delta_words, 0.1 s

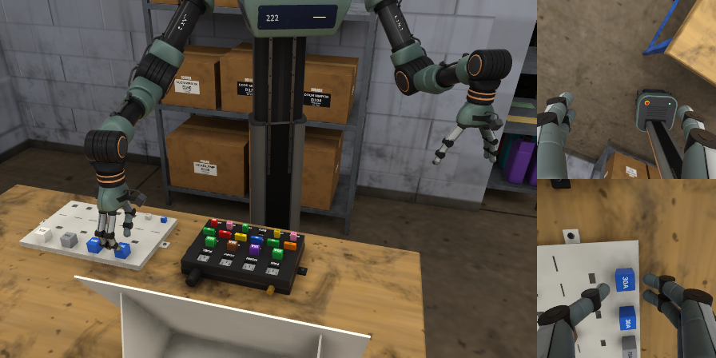R -345 626 829, -1 100 -6, -26 -6 -96, 41, tips 0 -30 145, 12 28 146, -12 28 146. L 505 474 982, 0 100 0, -98 0 -19, 126, tips 0 75 145, 12 -74 147, -12 -74 147. Base. Camera 678, 1 48 87, 100 -1 0

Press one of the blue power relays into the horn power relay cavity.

R down 2 tipaway 0 open 1t500500500i500500500m500500500 L right 0 tipaway 0 B500500500
